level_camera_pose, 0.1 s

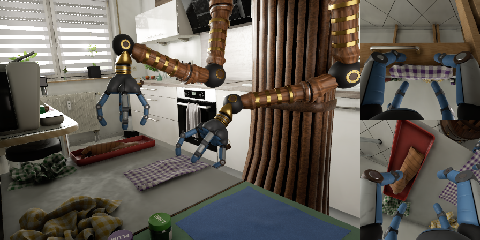R -229 199 922, -9 99 -6, 29 -3 -96, 124, tips 0 -71 179, 72 0 179, 0 72 179, -71 0 179. L 31 345 841, -61 65 -45, 79 54 -30, 104, tips 0 62 179, 62 0 179, 0 -62 179, -62 0 179. Base. Camera 1100, -1 22 98, 100 5 0
R443550480491599494529497404124t500500500i500500500m500500500r500500500 L508586460439565455579554470104t500500500i500500500m500500500r500500500 B500500500

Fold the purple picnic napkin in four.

Rr500500499 L508585460439565455579554470098t500496499i495500499m500505500r505500499
